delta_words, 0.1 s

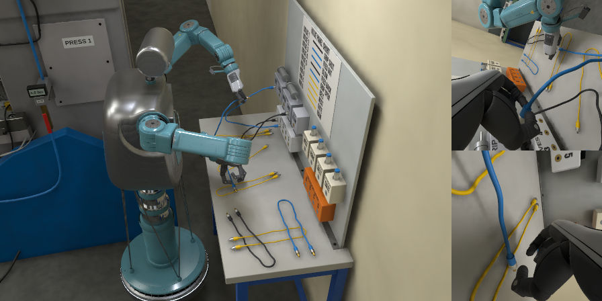R 11 1211 1344, 16 80 -58, 96 0 27, 11, tips 17 28 107, 17 66 108, 7 43 74. L 58 988 1642, 44 90 6, -14 0 99, 2, tips 19 -34 106, 18 -57 107, 7 -46 63. Base. Camera 1245, -1 61 79, 100 2 0

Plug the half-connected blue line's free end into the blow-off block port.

R down 3 tipaway 1 open 1t500500500i500500500m500500500 L right 0 tipaway 0 close 2t501492496i501507496m500500500
